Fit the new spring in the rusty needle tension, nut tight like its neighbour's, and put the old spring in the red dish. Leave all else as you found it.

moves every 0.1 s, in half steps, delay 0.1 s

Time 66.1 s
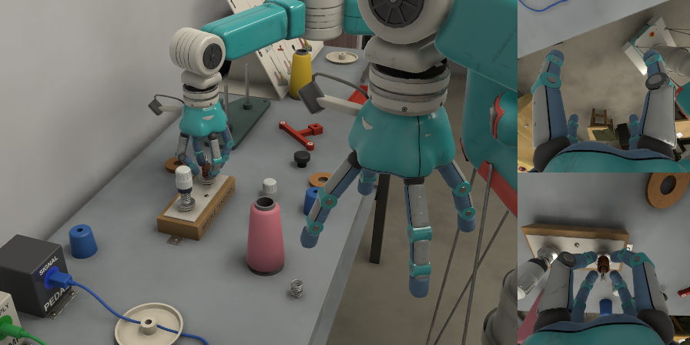C532 R473631471500600500588500548031t500478623i522500623m500522623r478500623e527576520 L526578353501600501488499599126t500573623i573500623m500427623r427500623e583543311

Rt500505500i494500500m500494500r506500500
hold
Rt500505500i494500500m500494500r506500500
Rt500504499i497500499m500496499
Rt500504498i493500497m500493497r507500497
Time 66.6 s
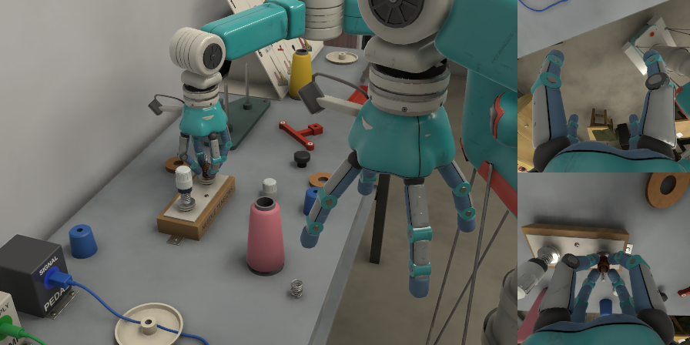C532 R473631471500600500588500548019t500484623i516500623m500516623r484500624e527576520 L526578353501600501488499599126t500573623i573500623m500427623r427500623e583543311

Rt500503500i497500500m500497500r502500500
Rt500502499i495500498m500495498r505500498
Rt500506497i489500495m500490495r511500495
Rt500510495i484500491m500484491r517500491
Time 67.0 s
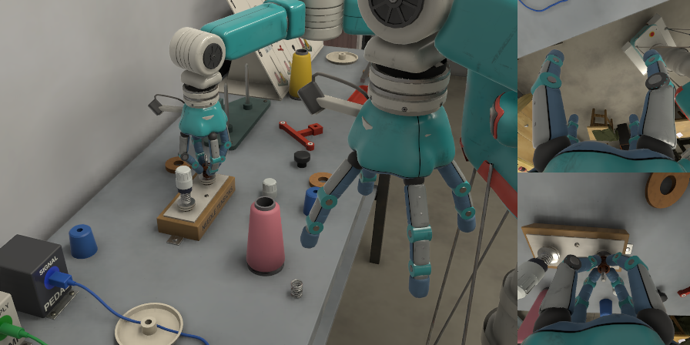C532 R473631471500600500588500548014t500486622i513500623m500513622r487500623e527576520 L526578353501600501488499599126t500573623i573500623m500427623r427500623e583543311

Rm500486492r515500491
hold
R500496500
R500484500500506502500r514500492
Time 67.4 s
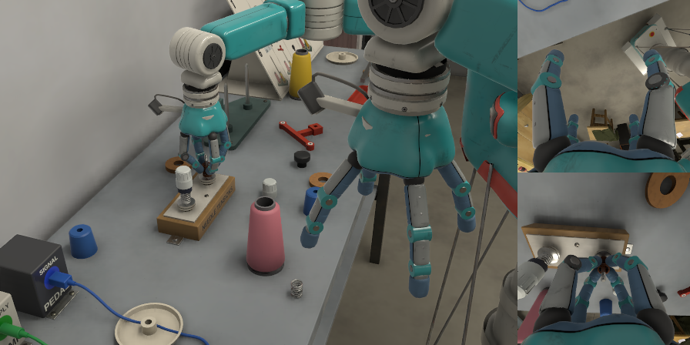C532 R473631471500600500588500548012t500487622i513500622m500512622r488500622e527576520 L526578353501600501488499599126t500573623i573500623m500427623r427500623e583543312

R502466500500514502500
R502446500500520500500e502468500
R502430502500524500500e500458496
R506430508500524500500
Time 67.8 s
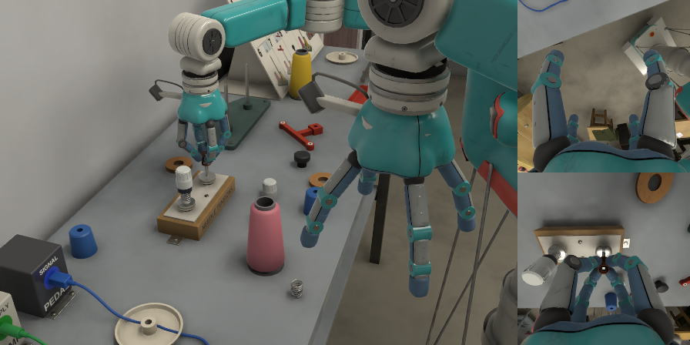C532 R473621471500600500593500536012t500487622i513500622m500512622r488500622e527570520 L526578353500600501488499599126t500573623i573500623m500427623r427500623e583543311

R518444518500522500500
R534462534500522500500
R551476553500524500500
R565488571500524500500
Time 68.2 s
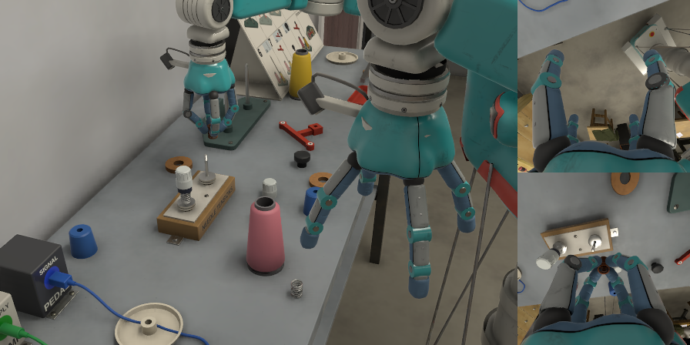C532 R480612477499600500598501519012t500487622i513500622m500512622r488500622e530566531 L526579353501600501488499599126t500573623i573500623m500427623r427500623e583543311

R575496579500524498500
R577498583500522498500
R577496583500522500500e557486595
R579496583500522500500e565480589
